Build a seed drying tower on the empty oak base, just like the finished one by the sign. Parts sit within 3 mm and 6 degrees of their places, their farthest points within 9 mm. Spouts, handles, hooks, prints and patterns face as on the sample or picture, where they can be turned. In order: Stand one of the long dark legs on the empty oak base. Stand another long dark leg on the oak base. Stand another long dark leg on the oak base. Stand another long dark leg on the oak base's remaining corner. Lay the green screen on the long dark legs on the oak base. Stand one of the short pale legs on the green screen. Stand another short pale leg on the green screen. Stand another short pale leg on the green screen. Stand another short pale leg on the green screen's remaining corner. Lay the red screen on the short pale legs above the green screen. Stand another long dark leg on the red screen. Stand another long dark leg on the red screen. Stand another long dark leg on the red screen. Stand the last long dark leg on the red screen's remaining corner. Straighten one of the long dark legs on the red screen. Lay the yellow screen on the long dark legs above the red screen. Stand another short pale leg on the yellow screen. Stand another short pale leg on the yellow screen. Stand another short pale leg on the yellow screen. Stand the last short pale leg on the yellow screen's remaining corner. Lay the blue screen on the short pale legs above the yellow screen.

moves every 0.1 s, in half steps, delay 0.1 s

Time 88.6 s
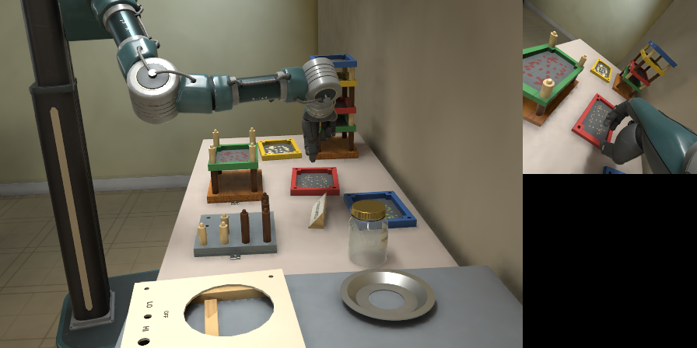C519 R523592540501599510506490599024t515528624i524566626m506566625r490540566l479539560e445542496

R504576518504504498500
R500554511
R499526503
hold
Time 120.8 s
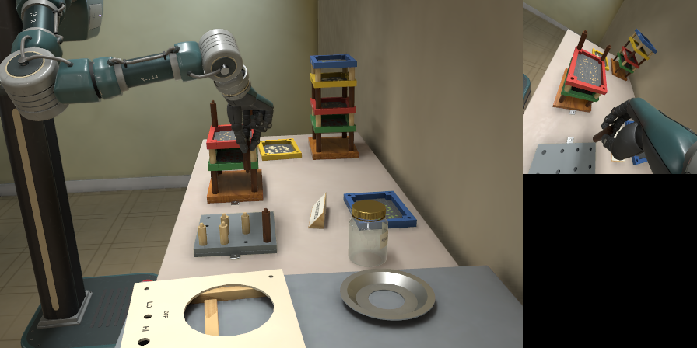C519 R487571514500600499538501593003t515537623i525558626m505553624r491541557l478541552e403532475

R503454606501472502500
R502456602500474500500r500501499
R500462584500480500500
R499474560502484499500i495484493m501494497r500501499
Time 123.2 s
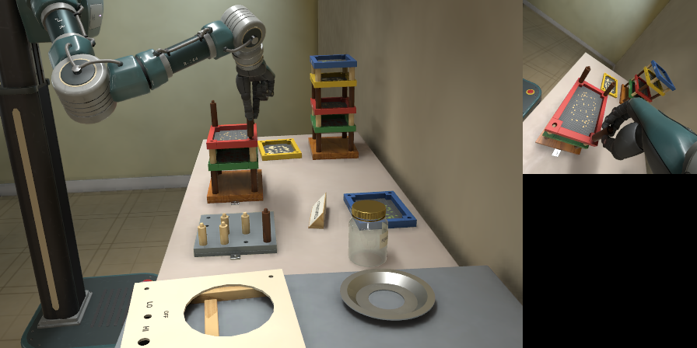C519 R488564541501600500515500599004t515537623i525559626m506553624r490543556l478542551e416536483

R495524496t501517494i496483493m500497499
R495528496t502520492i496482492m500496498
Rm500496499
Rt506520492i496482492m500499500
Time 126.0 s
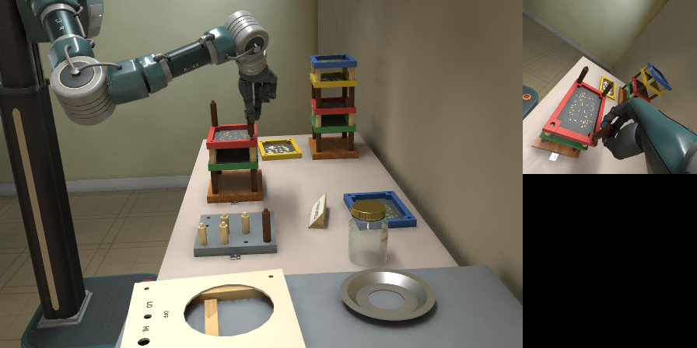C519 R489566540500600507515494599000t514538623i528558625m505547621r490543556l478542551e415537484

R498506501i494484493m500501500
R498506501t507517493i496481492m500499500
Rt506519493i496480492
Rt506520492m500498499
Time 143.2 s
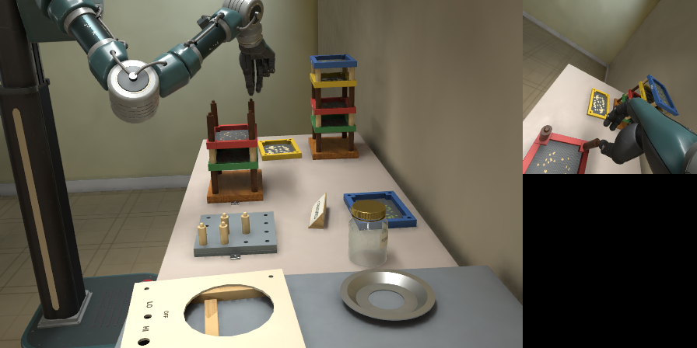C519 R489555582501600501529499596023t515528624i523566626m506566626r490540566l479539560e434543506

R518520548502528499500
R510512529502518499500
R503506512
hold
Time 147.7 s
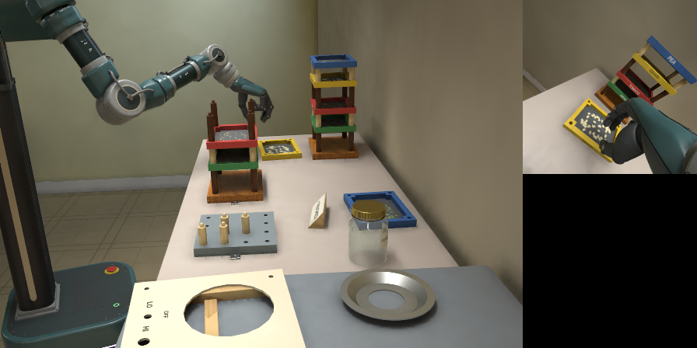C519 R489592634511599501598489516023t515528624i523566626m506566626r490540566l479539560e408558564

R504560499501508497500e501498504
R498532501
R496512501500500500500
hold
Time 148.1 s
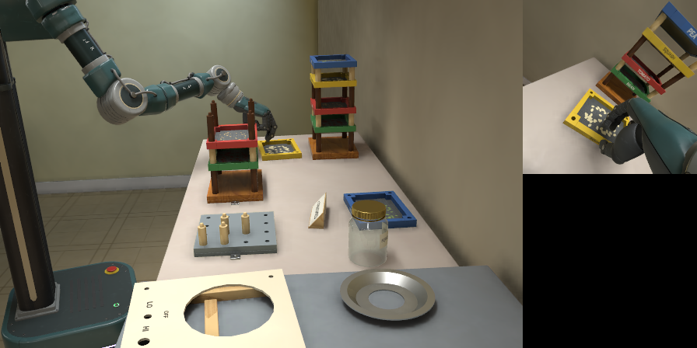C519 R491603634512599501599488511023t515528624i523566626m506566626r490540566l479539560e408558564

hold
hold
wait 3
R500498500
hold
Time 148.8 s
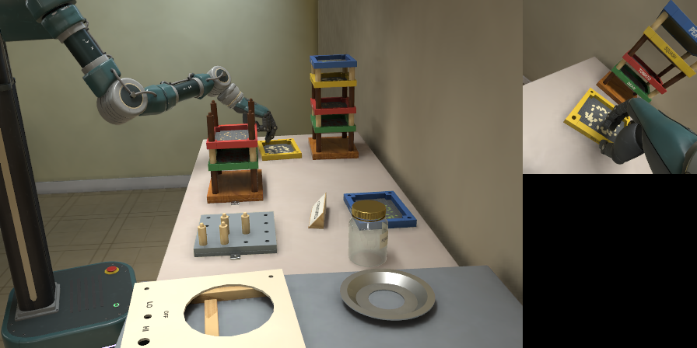C519 R491603634512599501599488511023t515528624i523566626m506566626r490540566l479539560e408558565

hold
hold
R498514501501500497500
R496530501501498497500t500502501i500496500m500497500
R496540499t500504501i500494500m500494500
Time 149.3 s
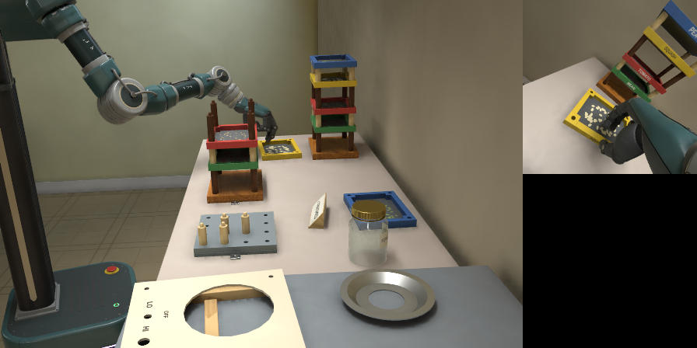C519 R491605634513599501599487511023t515528624i523566626m506566626r490540566l479539560e408559565

R498534501t500505500i500494500
R498520501t500506500i500494500m500494500
R496508501t500506500i500495500m500494500
R497500499t500503500
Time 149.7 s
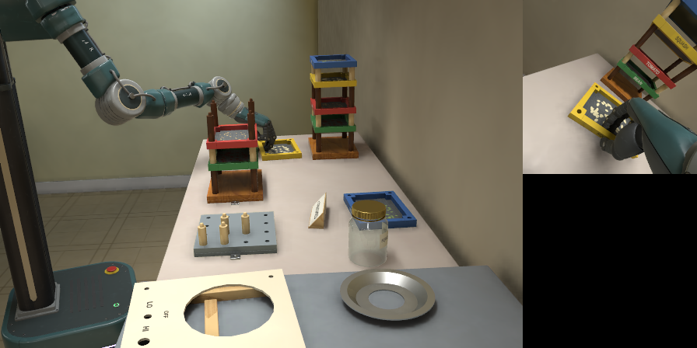C519 R491611634513599502598487512011t515533625i524558626m506559626r490540566l479539560e407559565

Rt501508497i499495498m500497498r500500499l500500499
Rt501515494i498492496m499493496r500500497l500500497
Rt502517493i499492496l501500497
Rt502519493i499491497m500492496r500500497
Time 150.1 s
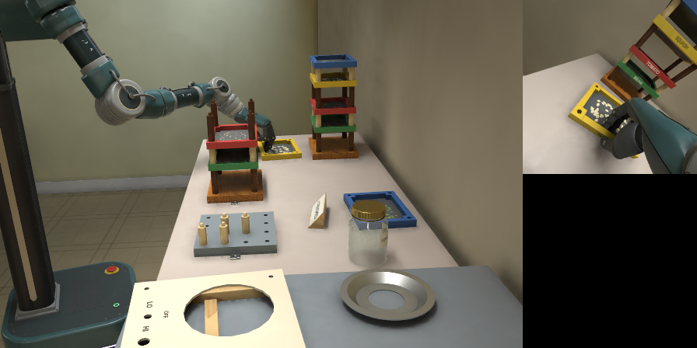C519 R491611634513599502598487512008t515534624i523557625m506557625r490540564l479539558e407559565

Rt502520493i498490497r500500497l501501497
R498496501501500496500i498490496
R496490501501500491500m499492496r500500497l500500498
R496482501501500491500r500500497l500500498
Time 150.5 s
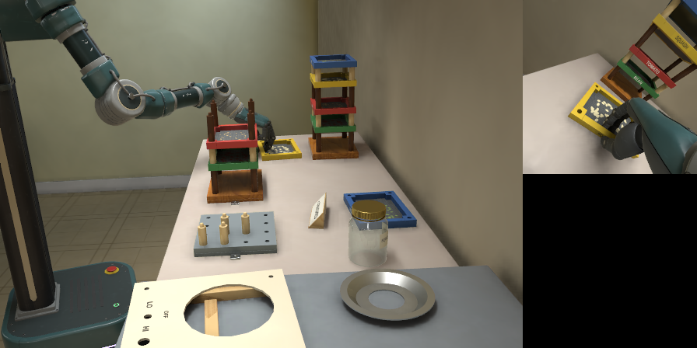C519 R491611634514599502598485512007t515535624i524557625m507557625r491540561l480540555e406560565

R498472501502500493500t502520492l500500498
R500458500501500496500
R498442501m499490495r499501498l500501499
R492418503
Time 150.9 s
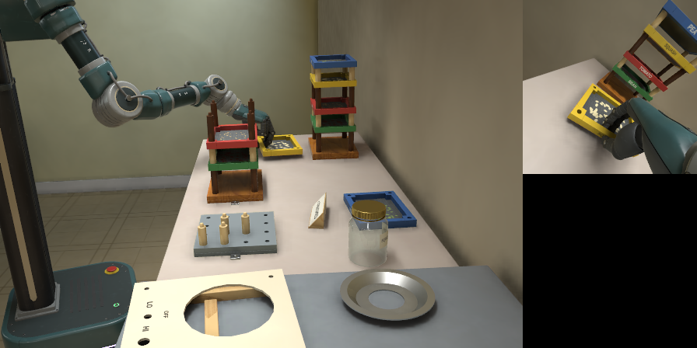C519 R491605634518598503598482512007t515536624i524557625m506558625r491540558l479540553e406560563

R487400500500498500500e517490483
R476392498500496500500t503518493i497489496r500501499l500501499e518490479
R468392494500494500500
R456396494500492500500
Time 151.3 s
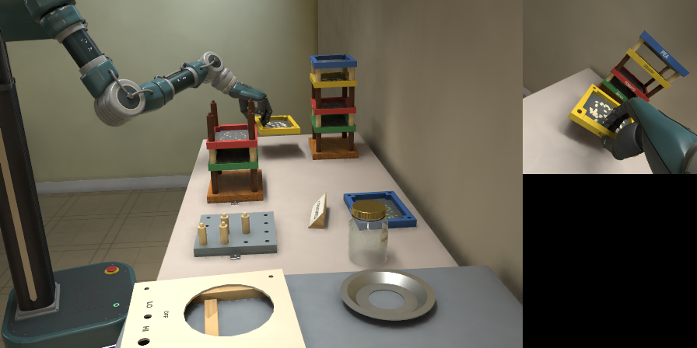C519 R488586633518598503597482513007t515536624i523558625m506558625r490541557l478541551e408558559

R449398493500490500500r500502499
R442402493498488501500
R444404490498488501500e516488486
R444404492500490500500e520486491
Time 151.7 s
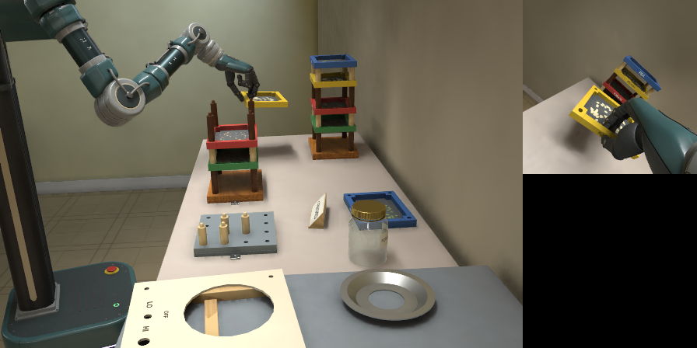C519 R478566631518598504596482520007t515536623i523558626m506558625r490543556l478541551e410557556

R447408493500490500500
R456424494500492500500
R468446494498494501500
R482470498
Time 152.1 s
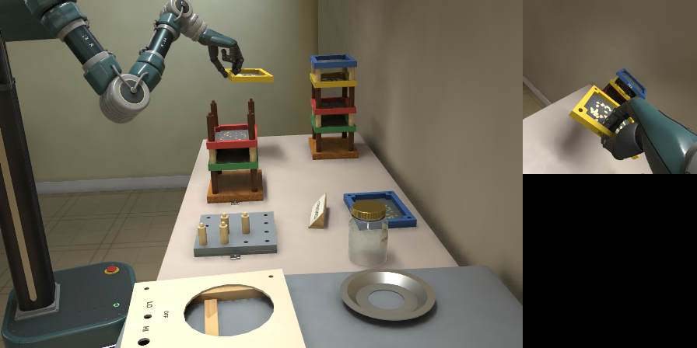C519 R468550629518598505595482526007t515536623i523558626m506558625r490543556l478541551e413555556

hold
hold
hold
hold
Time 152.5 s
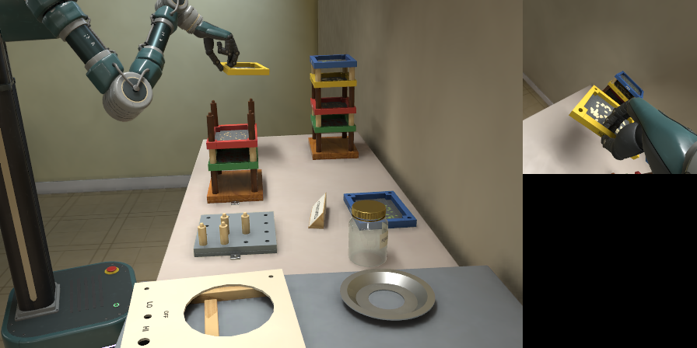C519 R467547629517598505595482527007t515536623i523558626m506558625r490543556l478541551e414554557

B500499499
B499493492
Rt502517494i498487495 B496482478
B491469461
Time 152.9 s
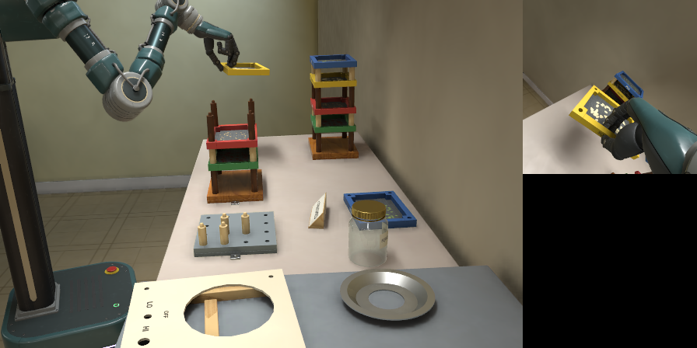C519 R468547627517598504595482526007t515536623i523558626m506558625r490543556l478541551e413554553

B487457448
B485450440
R497498497 B485449437
B486452440
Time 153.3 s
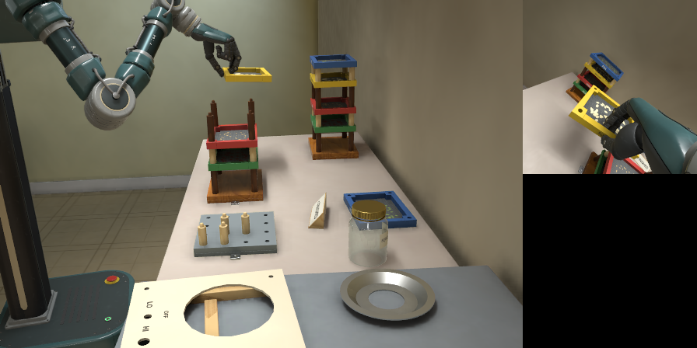C519 R470547589518598502598482512007t515535624i523558626m506558625r490543556l478541551e405554522

B488459448
B491468460
B494481475
hold
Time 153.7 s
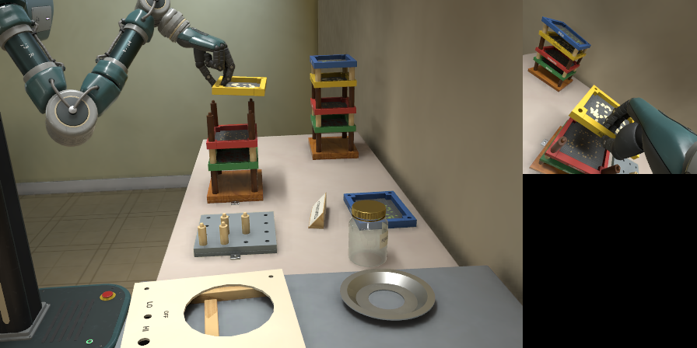C519 R468547555518598500598482498007t515535624i523558626m506558625r490543556l478541551e396554501

hold
hold
hold
hold
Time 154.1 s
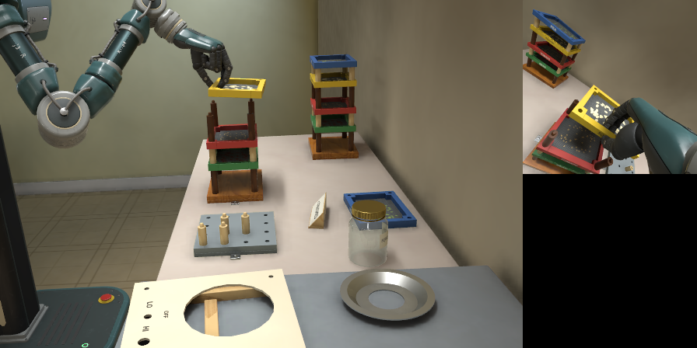C519 R468547555518598499598482498007t515535624i523558626m506558625r490543556l478541551e396554501

hold
hold
hold
R484514509502496496500
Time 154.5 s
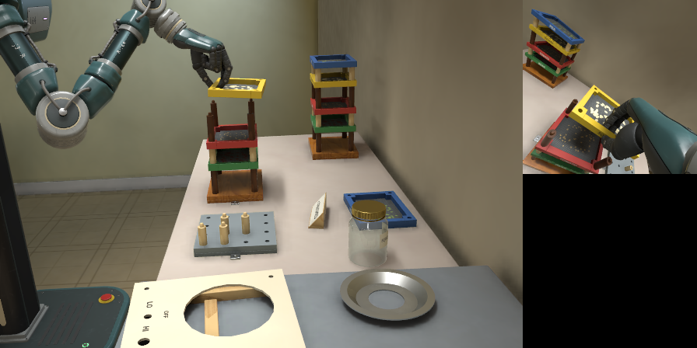C519 R468547554518598499598482497007t515535624i523558626m506558625r490543556l478541551e396554501

R470528517502492493500
R463536520503490490500
R469530518503490490500
R480520513
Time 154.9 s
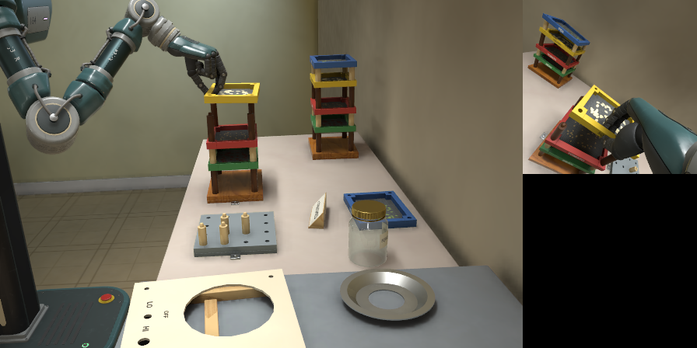C519 R463552557522598502598478502007t515535624i523558626m506558625r490543556l478541551e387558498

hold
hold
hold
hold
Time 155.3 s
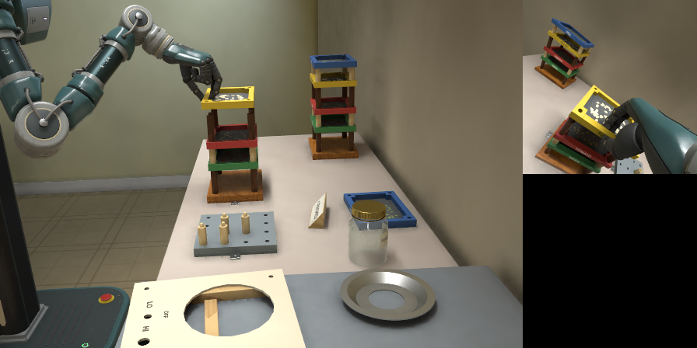C519 R462554558523597503597477504007t515535624i523558626m506558625r490543556l478541551e386558497

R497498502500500500500t501517494
hold
R498504501
R501514502496498498500
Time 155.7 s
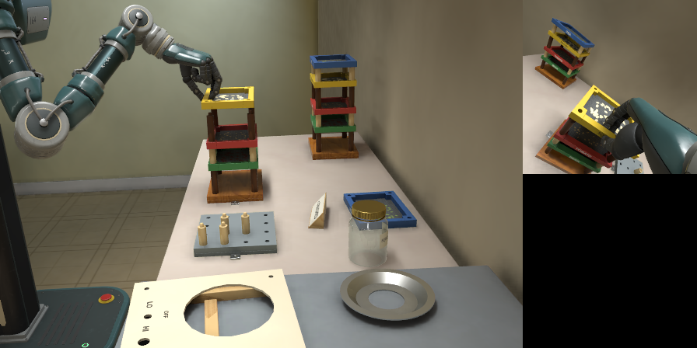C519 R461554558523597504597477504007t515535624i523557625m506558625r490543556l478541551e386558497

R502520503494496499500
R502518503497498502500
R500510503499500506500
hold
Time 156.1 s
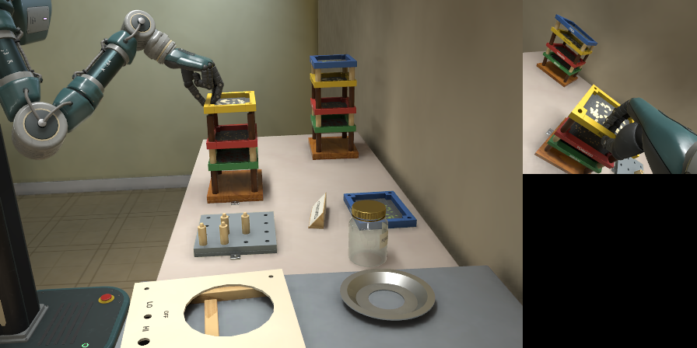C519 R462558558522598502597478506007t515535624i523557625m506558625r490543556l478541551e385558497

hold
R498500501
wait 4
R498500504
hold
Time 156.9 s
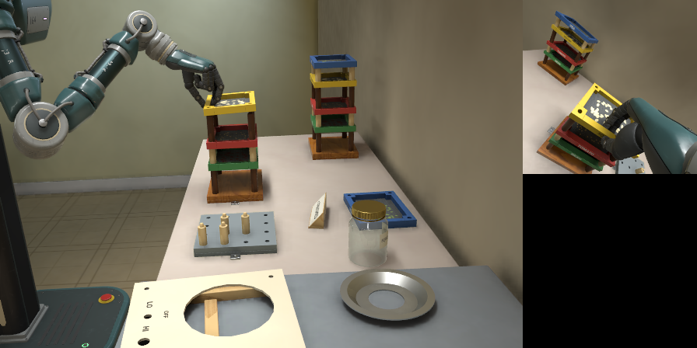C519 R462558558521598502598479505007t515535624i523557625m506557625r490543556l478541551e386558497

hold
R497500502
hold
hold
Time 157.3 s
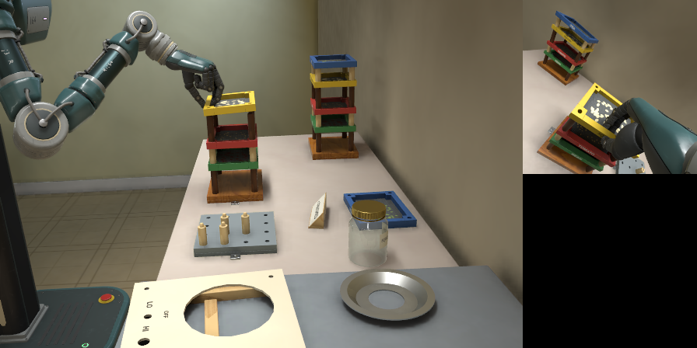C519 R462559558521598502598479505007t515535624i523557625m506557625r490543556l478541551e385558497

hold
R498498501500504500500
R500498500500508503500
R501498502500508503500
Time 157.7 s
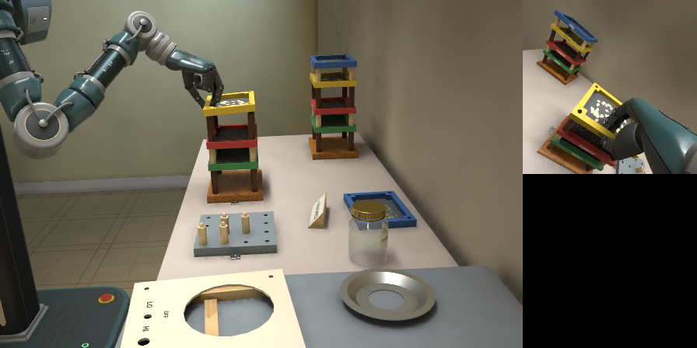C519 R462559558520598501598480503007t514535624i523557625m506557625r490543556l478541551e386559498

R501498502498506501500
R498498501500504500500
hold
R497500502
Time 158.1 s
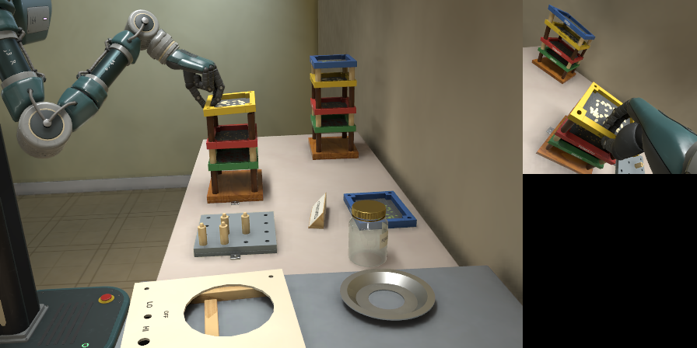C519 R462559558519598501598481500007t514534624i523556625m506557625r490543556l478541551e386559500

hold
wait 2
R498500501
R498502501t502514495i499492497m500493496
Rt501505499i500497499m500497499
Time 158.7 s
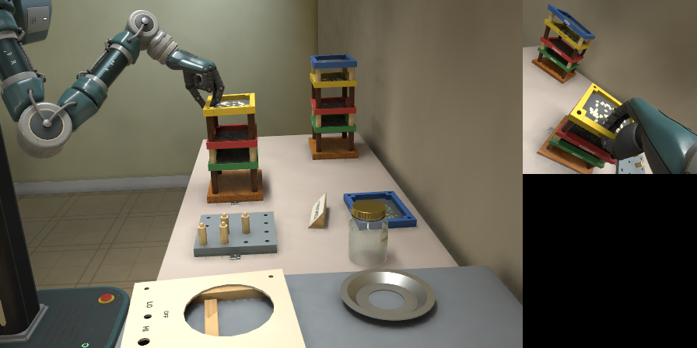C519 R462559558519598501598481500007t514534624i523556625m506557625r490543556l478541551e386559500

R498504501t500499500i500501500m500501500
Rt500499500m500501500
Rt500498500i499502500m500502500
Rt500498500i500502500m500502500
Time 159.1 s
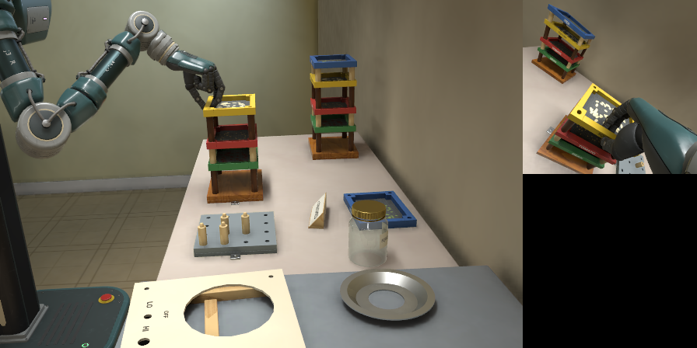C519 R462559558519598501598481500012t514532624i523559625m506559625r490543556l478541551e386559500

Rt500494500i500507500m500507500r500499501l500499501
Rt501496500i500509500m500508500r500499502l501498503
Ri501509500m500508500r500498506l500498505
Ri501506500m500502500r500499504
Ri501502500r500499506l500500502
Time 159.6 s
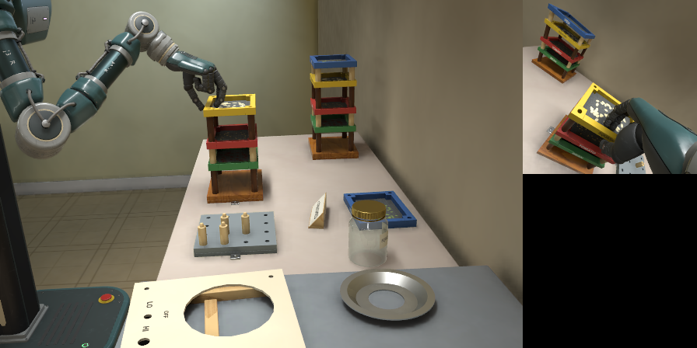C519 R462560558519598501598481500025t515528624i523568625m506568625r490541560l478539555e386559500

Ri500498500r500499505l501500502
R498484501m500498500
R498460501m500498501l500500502
R501444482498494501500l500500502
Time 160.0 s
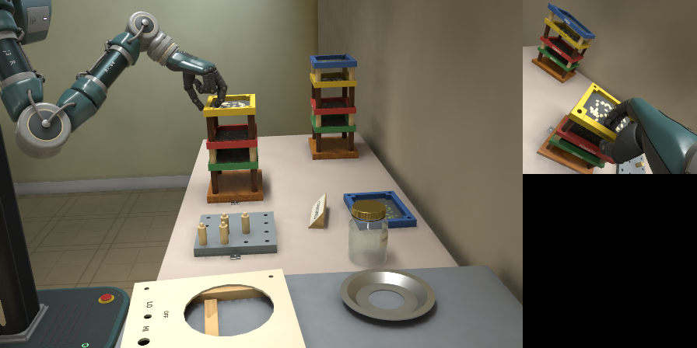C519 R462558558519598501598481500024t515528624i524567625m506566625r490540565l479539557e387559500

R506444451498484504500m500500501
R513468416498474507500m500501499e499466414
R515504399498468507500m500501499e470464393
R516532394498466507500
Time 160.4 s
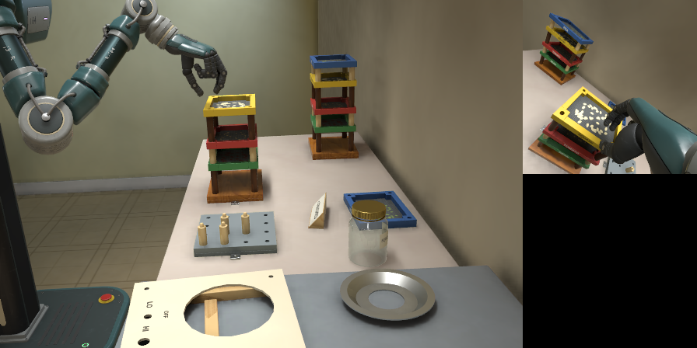C519 R464550547516599501598484512024t515528624i524566625m506566625r490540566l479539559e388553487

R514542395498466507500
R514542395498466507500
R514544395498466507500
R516542394496466505500
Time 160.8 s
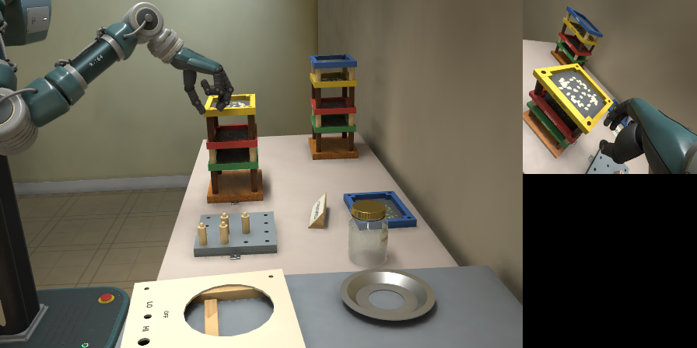C519 R467559525510599502593490535024t515528624i524566625m506566625r490540566l479539559e378544468

R517542395496466505500
R517542395498466507500
R516544397498466507500
R513550400498468507500
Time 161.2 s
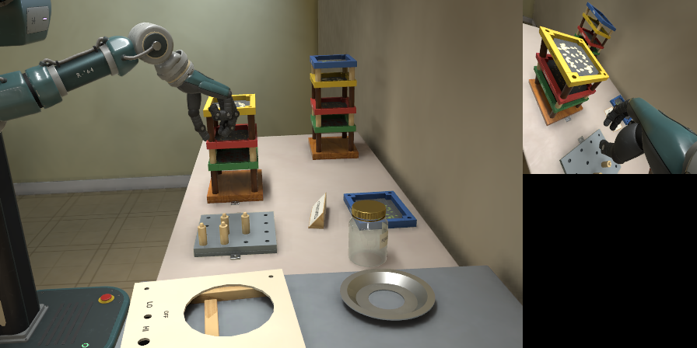C519 R471568504505600502583495556024t515528624i524566625m506566625r490540566l479539559e374535459

R511564410496470505500
R509580428496476505500
R507596452497484502500
R502596476498490501500
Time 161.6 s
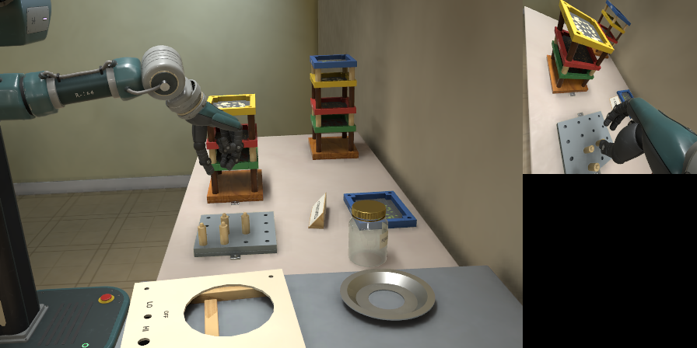C519 R474582486500600501571499570024t515528624i524566625m506566625r490540566l479539559e377535460

R498578491
R497548500
R497522502
R498504501
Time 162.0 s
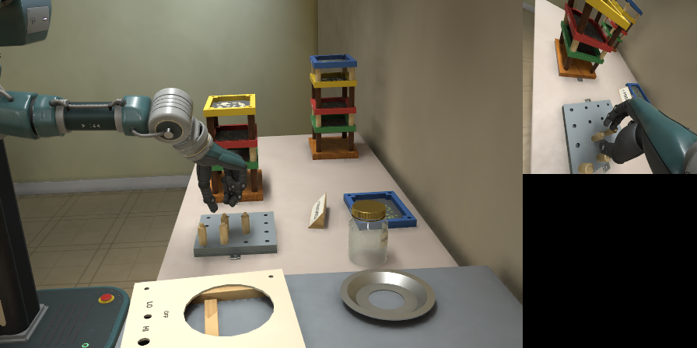C519 R474596484500600501569499573024t515528624i524566625m506566625r490540566l479539559e378539463

hold
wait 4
R498496501
hold
hold
